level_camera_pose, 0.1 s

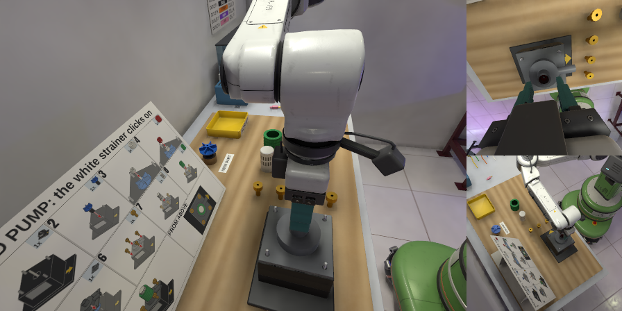R 80 316 238, 0 100 0, 28 0 96, 48. Base. Camera 494, -6 63 77, 100 10 0
R520579309500600500528500596048 B500500500

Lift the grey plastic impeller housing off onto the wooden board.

R520580309500600500528500596048
